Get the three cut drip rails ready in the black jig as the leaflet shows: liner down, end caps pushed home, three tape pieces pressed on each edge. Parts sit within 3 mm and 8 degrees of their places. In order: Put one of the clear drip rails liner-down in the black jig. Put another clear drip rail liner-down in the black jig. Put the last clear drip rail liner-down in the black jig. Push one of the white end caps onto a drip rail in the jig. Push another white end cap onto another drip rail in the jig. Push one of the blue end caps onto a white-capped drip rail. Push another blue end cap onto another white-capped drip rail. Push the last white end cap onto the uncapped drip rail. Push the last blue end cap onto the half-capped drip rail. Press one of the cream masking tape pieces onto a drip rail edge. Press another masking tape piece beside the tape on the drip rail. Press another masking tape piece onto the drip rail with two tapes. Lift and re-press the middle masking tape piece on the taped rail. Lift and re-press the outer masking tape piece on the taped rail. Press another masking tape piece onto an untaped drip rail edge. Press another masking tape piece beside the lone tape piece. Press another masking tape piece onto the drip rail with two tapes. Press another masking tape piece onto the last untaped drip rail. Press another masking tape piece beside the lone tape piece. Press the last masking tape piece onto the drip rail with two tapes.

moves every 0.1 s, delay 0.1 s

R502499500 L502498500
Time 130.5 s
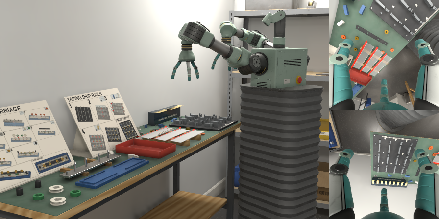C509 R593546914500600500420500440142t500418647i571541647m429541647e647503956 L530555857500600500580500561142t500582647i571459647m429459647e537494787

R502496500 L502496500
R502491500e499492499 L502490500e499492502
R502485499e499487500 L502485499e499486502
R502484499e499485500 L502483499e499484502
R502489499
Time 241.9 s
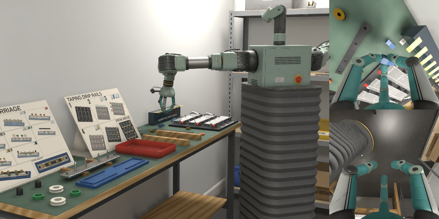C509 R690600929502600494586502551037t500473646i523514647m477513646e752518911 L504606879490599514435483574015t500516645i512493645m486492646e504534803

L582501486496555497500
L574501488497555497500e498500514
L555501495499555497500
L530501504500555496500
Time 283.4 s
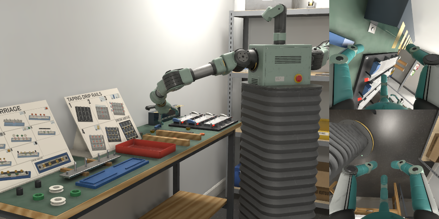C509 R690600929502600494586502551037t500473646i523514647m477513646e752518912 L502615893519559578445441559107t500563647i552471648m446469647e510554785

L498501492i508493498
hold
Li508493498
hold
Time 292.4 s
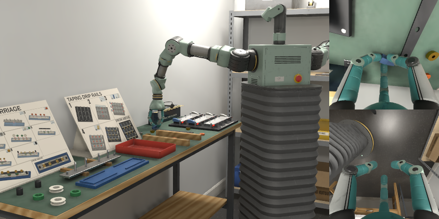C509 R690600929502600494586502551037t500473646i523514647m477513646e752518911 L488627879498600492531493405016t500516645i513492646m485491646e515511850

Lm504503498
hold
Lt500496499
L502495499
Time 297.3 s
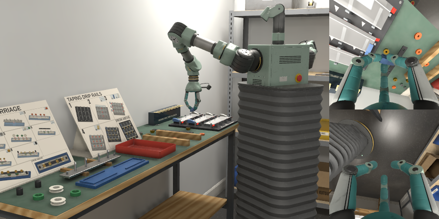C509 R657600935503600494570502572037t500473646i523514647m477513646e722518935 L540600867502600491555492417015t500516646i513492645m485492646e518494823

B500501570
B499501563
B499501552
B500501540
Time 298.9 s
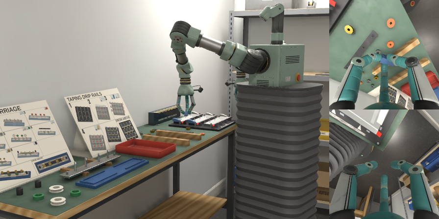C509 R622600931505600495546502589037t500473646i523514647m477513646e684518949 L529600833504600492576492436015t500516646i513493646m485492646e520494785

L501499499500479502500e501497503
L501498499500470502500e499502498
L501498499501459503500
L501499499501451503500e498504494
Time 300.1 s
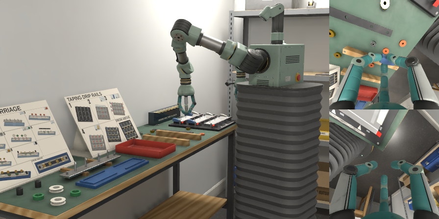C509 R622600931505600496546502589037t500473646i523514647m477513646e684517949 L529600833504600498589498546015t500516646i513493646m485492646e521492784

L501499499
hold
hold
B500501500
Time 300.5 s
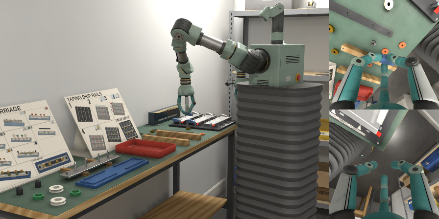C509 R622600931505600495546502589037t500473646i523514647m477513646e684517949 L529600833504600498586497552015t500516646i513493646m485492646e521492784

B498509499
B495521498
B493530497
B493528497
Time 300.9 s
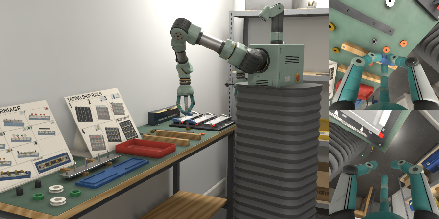C509 R621601928505600495547503588037t500473646i523514647m477513646e682517946 L527600830503600498586498551015t500516646i513493646m485492646e519492781

L498500495501499500500 B496516498
hold
L506497509499500501500
hold
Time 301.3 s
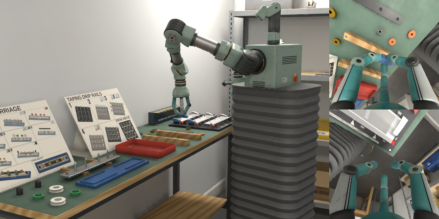C509 R616599919505600496547501588037t500473646i523514647m477513646e679517939 L522601822504600499586497551015t500516646i513493646m485492646e515492775

hold
Li497501498m506506496
hold
hold
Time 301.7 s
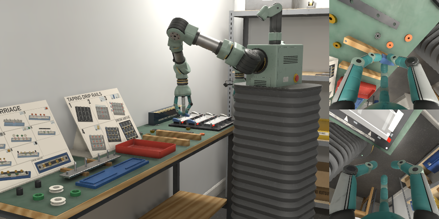C509 R618600922505600495547502588037t500473646i523514647m477513646e680517939 L524600825503600498586498551015t500516646i513493646m485492645e516491775

Lt500496498i500501500m503504498
L502498502
hold
Li499500500
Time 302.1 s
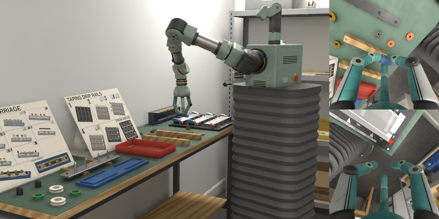C509 R617600921505600496547502588037t500473646i523514647m477513646e679517939 L524600824504600498586498551016t500516646i514492646m485492645e515491775

hold
hold
hold
hold
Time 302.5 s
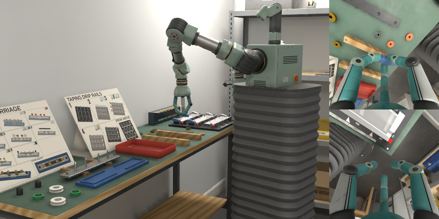C509 R617600922505600495547502588037t500473646i523514647m477513646e680517939 L524600824504600498586498551016t500516646i514492646m485492645e516491775

L501499500
hold
hold
hold
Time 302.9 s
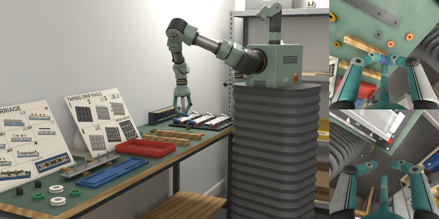C509 R617600922505600495547502588037t500473646i523514647m477513646e680517939 L524600824504600498586498551016t500516646i514492646m485492645e515491775

hold
L501499499 B501496500
Li499502499m504504498 B504485500
B508470500
B512458501
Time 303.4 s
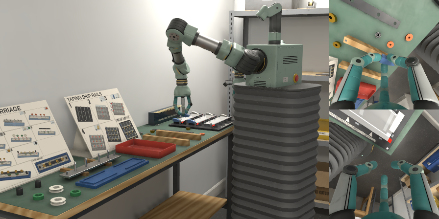C509 R618599922505600496547501588037t500473646i523514647m477513646e681517941 L524600825504600499586497551016t500516646i514492646m485492645e517491777

B513453501
B511457500
B508469500
B504485500
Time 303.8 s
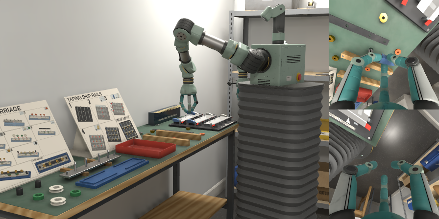C509 R628601942505600495547503588037t500473646i523514647m477513646e690518957 L535600844503600498586498551016t500516646i514493646m485492645e526491794

hold
hold
hold
hold
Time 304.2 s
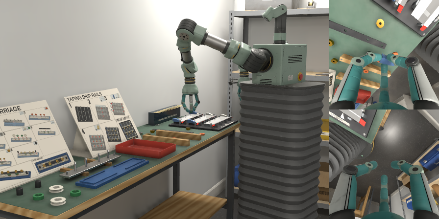C509 R629599942505600496547501588037t500473646i523514647m477513646e690517961 L535600845504600499586497551016t500516646i514493646m485492645e527492795

hold
hold
hold
hold
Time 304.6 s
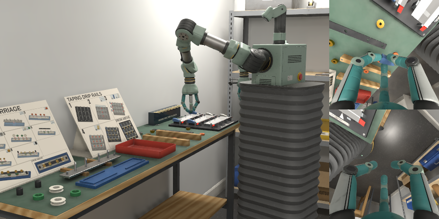C509 R629600944505600495547502588037t500473646i523514647m477513646e691518961 L536600847504600498586498551016t500516646i514493646m485492645e527491797

hold
hold
hold
hold
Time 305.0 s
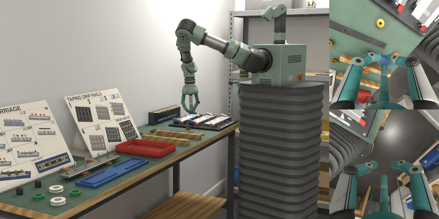C509 R629600943505600496547502588037t500473646i523514647m477513646e691517961 L536600846504600498586498551016t500516646i514493646m485492645e527491797

Lt500497499i498500499
hold
L499499499500501501500
L496499499500504501500e501498505
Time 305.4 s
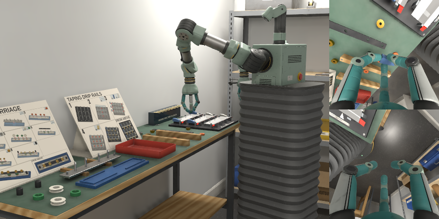C509 R629600943505600495547502588037t500473646i523514647m477513646e691517961 L536600846504600498586498551016t500516646i513492646m485492645e527491797

L491498500500507503500e502497507
L487497501500511504500e503494509
L483497502500514505500e505491511
L480495502501518507500e507488514
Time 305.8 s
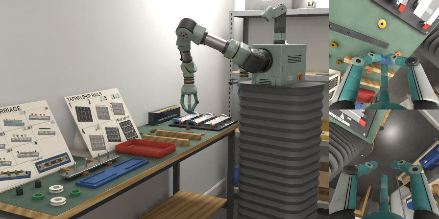C509 R629600943505600495547502588037t500473646i523514647m477513646e691517961 L533600846501600498589500545016t500516646i513492645m485492645e528490798

L476493503501525509500e509486513
L474489503503533512500e509485506
L475487503504541513500e508485498
L480484501506545514500e509483492
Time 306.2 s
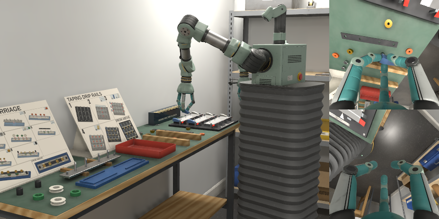C509 R629600943505600495547502588037t500473646i523514647m477513646e691517961 L526598847492600500597508522016t500516646i513492645m485492645e531486801

L488484499507545513500e510482489
L495485497508543511500t499495498i498502499m505504497e510482487
L502486496509539509500i497503499m506505497e510483486
L506488495509535507500i498502499m505504497e510485488
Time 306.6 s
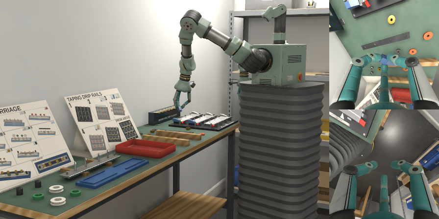C509 R629600943505600495547502588037t500473646i523514647m477513646e691517961 L520594848481597514594522475016t500516646i513492645m485492645e534480797

L508490494508530505500t500497499i499501500m504504498e509487490
L509492493507526504500e508489492
L511493492506524503500e506492490
L515492490507527503500e504496480
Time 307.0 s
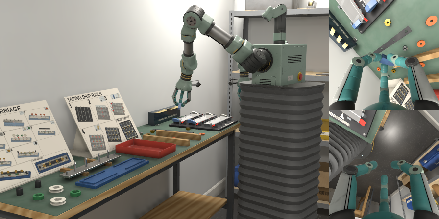C509 R629600943505600495547502588037t500473646i523514647m477513646e691517961 L521590847483594530578532446016t500516646i513493646m485492645e537475792

L520492486509532502500e502500468
L524491483511536502500
L527492480511536501500
L528493478511535500500
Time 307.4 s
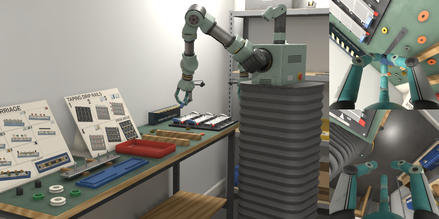C509 R629600943505600495547502588037t500473646i523514647m477513646e691517961 L527588844492590543555540427016t500516646i514493646m485492645e538474783

L528495478509532499500
L527495479508529498500e503505477
L525496480507525498500e502505481
L522497481506521498500e502505483
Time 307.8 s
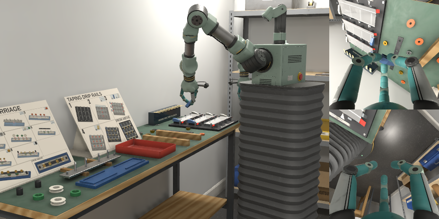C509 R629600943505600495547502588037t500473646i523514647m477513646e691517961 L536586838510584552526549417016t500516646i514493646m485492645e539476772

L519497483505518498500t500495498i498501499e501504489
L515498486503514498500i497501498e500503493
L511498490502510499500i498501499e500502496
L507498493501506499500t500496498i499501499m503504498e499501499
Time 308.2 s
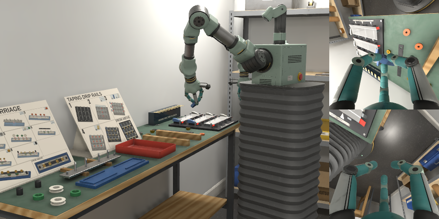C509 R629600943505600495547502588037t500473646i523514647m477513646e691518961 L543585832524581554509553416016t500516646i513493646m485492645e540477766

hold
hold
hold
hold
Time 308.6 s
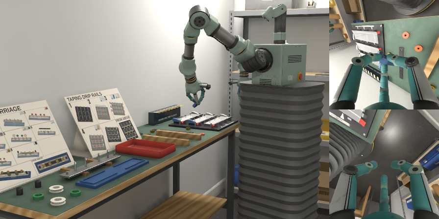C509 R629600943505600495547502588037t500473646i523514647m477513646e691517961 L544585831527580553505554416016t500516646i513492645m485492646e540477765

hold
L500498499500501501500
L499496497500503503500
L497493494500505505500
L496490491499509508500
L495489488499512512500
